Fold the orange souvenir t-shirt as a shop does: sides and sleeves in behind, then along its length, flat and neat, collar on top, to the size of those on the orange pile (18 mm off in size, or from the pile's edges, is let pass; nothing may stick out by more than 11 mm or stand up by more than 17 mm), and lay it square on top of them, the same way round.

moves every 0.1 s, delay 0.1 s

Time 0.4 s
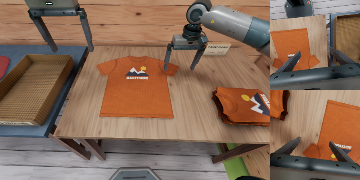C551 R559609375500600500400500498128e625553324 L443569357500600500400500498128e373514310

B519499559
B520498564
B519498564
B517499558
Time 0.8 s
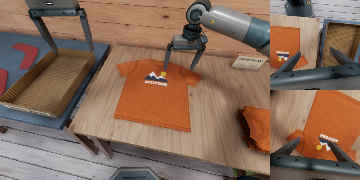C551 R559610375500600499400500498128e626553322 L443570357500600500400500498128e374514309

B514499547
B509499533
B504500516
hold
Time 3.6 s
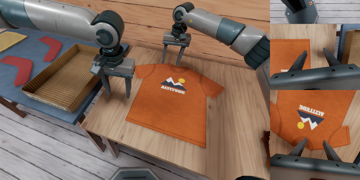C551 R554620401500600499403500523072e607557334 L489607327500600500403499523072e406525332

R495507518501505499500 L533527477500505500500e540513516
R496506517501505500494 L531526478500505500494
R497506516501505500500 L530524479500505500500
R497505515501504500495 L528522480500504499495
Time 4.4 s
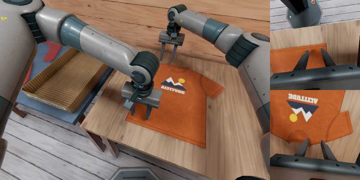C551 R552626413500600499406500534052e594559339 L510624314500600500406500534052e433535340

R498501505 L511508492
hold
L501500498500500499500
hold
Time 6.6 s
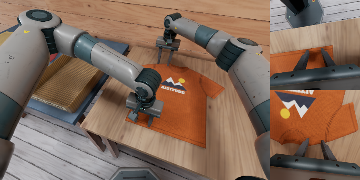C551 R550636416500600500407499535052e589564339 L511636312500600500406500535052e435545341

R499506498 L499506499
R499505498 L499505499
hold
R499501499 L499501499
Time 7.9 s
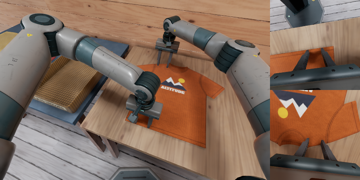C551 R550638416500600501406500535045e588565340 L511638313500600500406500535052e435547342

R499501499
hold
R500501499500500500496 L500502499500500500496
hold
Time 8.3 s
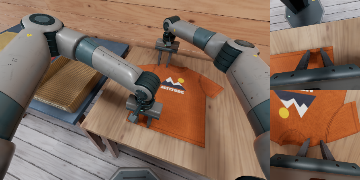C551 R550638416500600500406500535041e588565340 L511638313500600500406500535041e435547342

R499501499500500500494 L499502499500500500494
hold
R499501498500500500495 L499502499500500500494
hold
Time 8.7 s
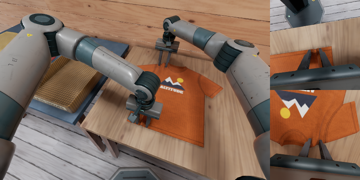C551 R549638416500600500406500535030e588565340 L511638313500600500406500535030e435547342

hold
hold
R500501499500500500495 L499502499500500500495
hold
hold
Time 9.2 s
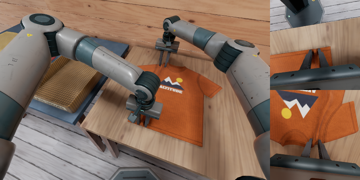C551 R550638416500600500406500535026e588565340 L511638313500600500406500535026e435547342

hold
R500501499500500500494 L500502499500500500494
hold
hold
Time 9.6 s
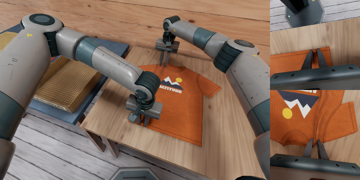C551 R550638416500600500406500535020e588565340 L511638313500600500406500535020e435547342

hold
R499501499500500500495 L499502499500500500495
hold
hold
hold
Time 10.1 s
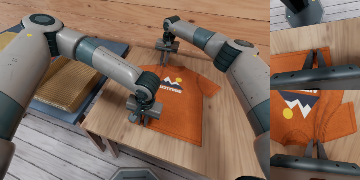C551 R549638416500600500406500535015e588565340 L511638313500600500406500535016e435547342

R500501499500500500495 L499502499500500500494
hold
hold
hold
R499501499500500500495 L499502499500500500495
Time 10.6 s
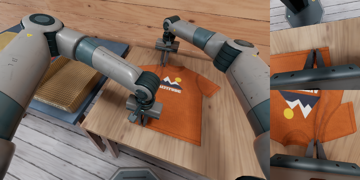C551 R550638416500600500406500535011e588565340 L511638313500600500406500535011e435547342

R499501499500500500495 L499502499500500500495
hold
hold
hold
R500501498500500500490
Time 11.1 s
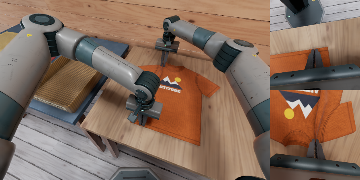C551 R549638416500600500406500535005e588565340 L511638313500600500406500535004e435547342

hold
hold
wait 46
R500497499 L500497499
R501492498 L501493498
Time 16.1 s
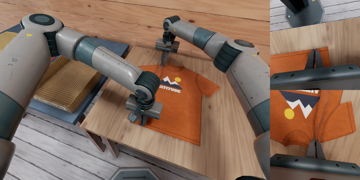C551 R550638416500600500406500535005e588565340 L511638313500600500406500535004e435546342

R502488498 L501488497
R502484497 L502485497e503488499
R502482497 L502483497
R502481497 L503483497
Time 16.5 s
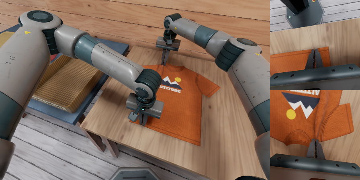C551 R550634415500600500406500535005e590562339 L512634312500600500406500535004e436542341

R503480497 L503481497
R504480497 L503481497
R504479496 L503479497
R505478496 L504478496
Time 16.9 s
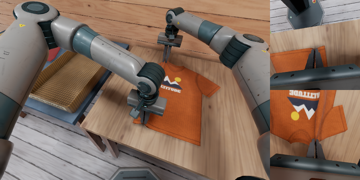C551 R552627415500600500406500535005e592559339 L513627311500600500406500535004e437537341

R506477495 L504478496
R508476494500501500500 L504478495500501500500
R509475493500502500500 L504477496
R511475492500503500500 L503476495500502500500
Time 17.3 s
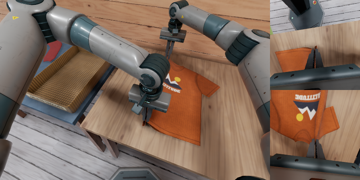C551 R554619413500600500407500536005e596555338 L514619310500600500407500536004e438532340

R513475491500503500500 L503475496500503500500
R514474491500503500500 L502475495500504500500
R515473490500504500500 L502474496500504500500
R516474489500504500500 L501474496500504500500
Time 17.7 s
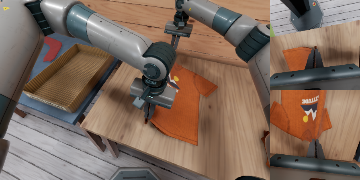C551 R559610411500600500408500539005e602550336 L516610309500600500408500539004e439526339

R517473488500505500500 L501473496500504500500
R517473488500505500500 L501473496500505500500
R517472488499505500500 L499473497500505500500
R516472488499505500500 L498473498500505500500
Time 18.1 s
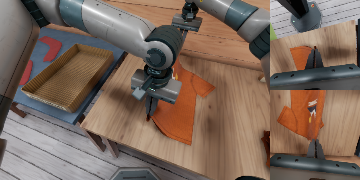C551 R566601407500600501410500544005e609546333 L516601308500600500410500544004e438520337

R516472489500506500500 L497473498500505501500
R515473488500506500500 L496473499500506501500e495484495
R516473488500506500500 L495473500501507501500
R516472486501507501500e516484489 L494473501501507501500
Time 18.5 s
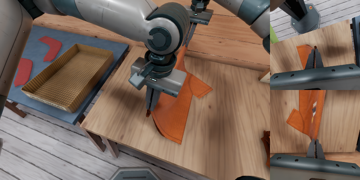C551 R572591403500600500414499551005e614542330 L515591308499600500414499551004e437514335

R517473486501508502500e518481487 L493474501501507502500
R518473485501508502500 L492474503501508502500
R518474485501509503500 L491475504502509503500
R516476484502509503500 L490476505502509503500
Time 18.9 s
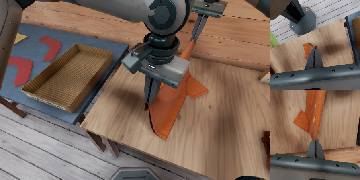C551 R578582398497600502419497559005e622536324 L513582309497600502419497559004e434509333

R517476484503509503500 L489477505503509503500
R516477483503509503500 L489477506503509503500
R515477482502509503500 L489478506503509503500
R514478483502509503500 L490479507503509503500
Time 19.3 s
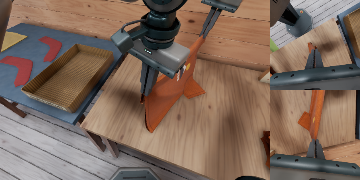C551 R584574393494600506427491567005e630534318 L510573311494600506427492568004e432504331

R514479484502509503500 L490480508503509503500
R513481484503509503500 L490481508503508503500
R511483484503508502500 L491483507503508503500
R510483485503507502500 L492484506503507503500
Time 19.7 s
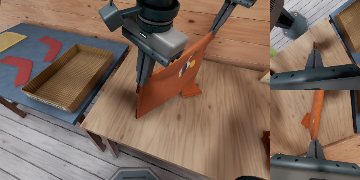C551 R590567387491599510435487575005e636532311 L506567315491599510435487575004e430501329

R509484486502507502500 L493485506503507502500
R507486488502506502500 L493487506502506502500
R505491492501504501500 L495492504
L497496501501502501500
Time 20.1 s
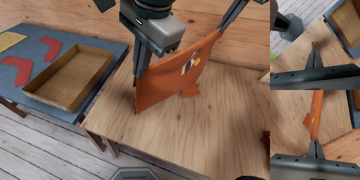C551 R593562383490598514442483579005e640531307 L504562317490599514442483580004e429499328

hold
hold
hold
hold
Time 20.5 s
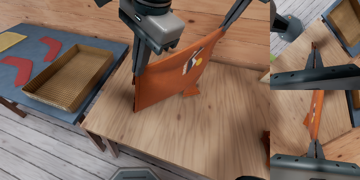C551 R594561382490598514442483580005e640531307 L504561318489598514443482580004e429499328

hold
R498498498
R497497497
hold
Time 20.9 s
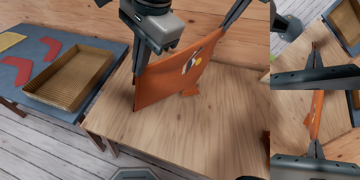C551 R594561382490598514442483580005e640531307 L504561317489598514443482580004e429499328

hold
hold
hold
hold
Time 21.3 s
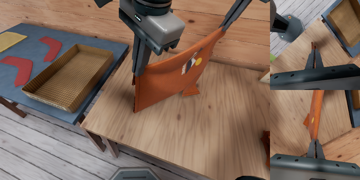C551 R593561382490598514442483580005e640531307 L504561317489598514443482580004e429499328

R499496499 L499497499
R499490499e499490500 L499490499e498492500
R499481498e499481500 L498481499e498484500
R499472498e499475501 L498473499e498477500
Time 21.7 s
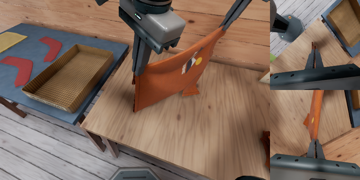C551 R593560382490598514442483580005e640530307 L504560318489598514443482580004e429498328

R499470498e498475502 L498471498e499476500
R499472499e498476503 L499472499e500476500
R499475499e498477502 L499475499e500478501
R499476499e499477502 L499476499e500479501
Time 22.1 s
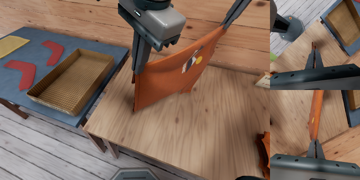C551 R593559382490598514442483580005e640531307 L504559318489598514443482580004e429499327

R499476499e499478502 L499477499e500479501
R499480499e500480501 L499481498e500481502
R499487499e500486501 L499488498e500487503
R499495498
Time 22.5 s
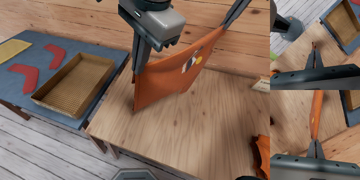C551 R593560382490598514442483580005e640530307 L504561318489598514443482580004e429498328

hold
hold
hold
hold
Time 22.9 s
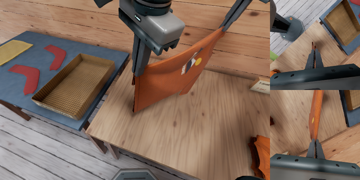C551 R593561382490598514442483580005e640531306 L504561317489598514443482580004e429499328

hold
B499499497
L499499499 B496496486
B492492469
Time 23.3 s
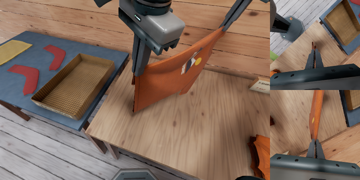C551 R594561381490599514442483580005e641530306 L504561317490598514443482580004e430499327

L502499497500500500500 B488488454
B485486443
B484484436
B483484434
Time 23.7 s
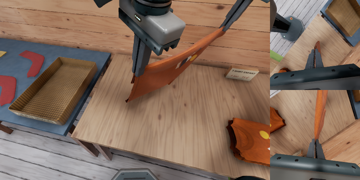C551 R594561381490598514442483580005e641531306 L504561317490598514443482580004e429499328

B484485439
B487487448
B491490461
B494494476
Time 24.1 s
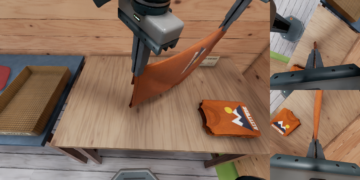C551 R593561382489598514442482580005e639531307 L503561318489598514443482580004e427499329

hold
L497499500
hold
hold
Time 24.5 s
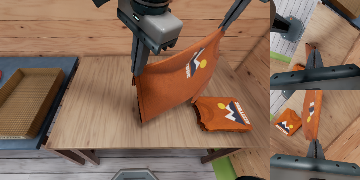C551 R593561382490599514442483580005e641530307 L504561318490598514442483580004e429499328

hold
hold
hold
hold
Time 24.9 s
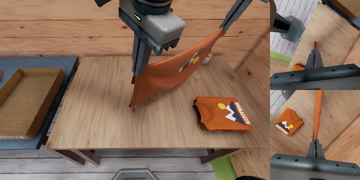C551 R593561382490598514442482580005e640531307 L504561318489598514443482580004e429499328

hold
hold
hold
hold
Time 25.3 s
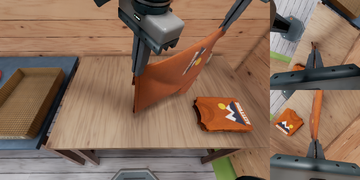C551 R593561382490598514442483580005e641531306 L504561318490598514443483580004e429499328

hold
R491499500501502500500 L487499504501501500500
R483499502501503501500 L475499509501503500500
R475499503501505501500 L465499514501504501500e463499492
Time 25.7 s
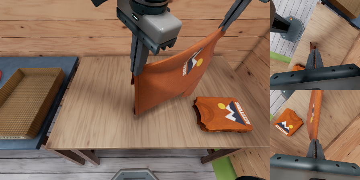C551 R591561382490598515444482581005e639531307 L500561319490598515444482581004e424500328

R471498504502505501500 L461499518501505501500e459496488
R470498505502505501500 L459499521502505501500
R470498505503506502500 L457499524503506502500
R468499508503507502500 L455499528504507502500e456514491
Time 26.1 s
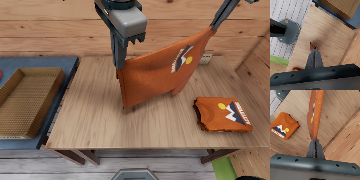C551 R581561384489598518449479584005e636530311 L486561327490598518449480584004e409500324

R467499509504507502500 L454499532504507502500e455505483
R466499511504507502500 L453499536504507502500e456505481
R466498511505508502500 L453499539505507503500e458510483
R468498513505508503500 L454499542506508503500
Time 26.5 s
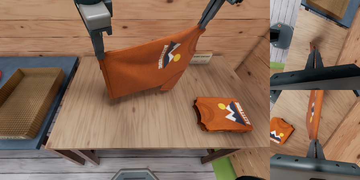C551 R569561388489597523458474587005e631529316 L470561340489597523458474587004e393503318

R470499515506509503500 L456500545506509503500
R472499517506509503500 L459499548506509503500
R475499517507509502500 L463499550507509503500
R478499517507509502500 L467499551507509502500
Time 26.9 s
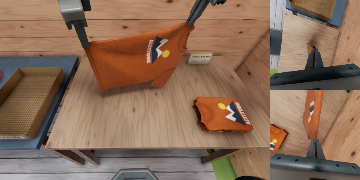C551 R559561395489594531469467589005e625529320 L455561358489594531469467589004e382510314

R482499517507509502500 L471499552508509502500e485515495
R484499519507509502500 L475499552508509502500e489513497
R487499519507509502500 L479499553508509502500e494511500
R489500520508509502500 L482500553508509502500
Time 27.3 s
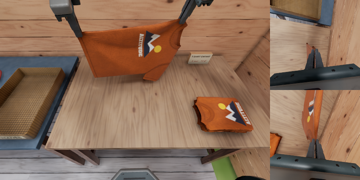C551 R553561402491591540480459589005e621529324 L445561377491591540480459589004e377515312

R491501521508508502500 L485500553508508502500e499519507
R492501521508508502500 L487500552509508501500
R493500521507508501500 L490500551509508501500
R494500520507507501500 L492500548508507501500
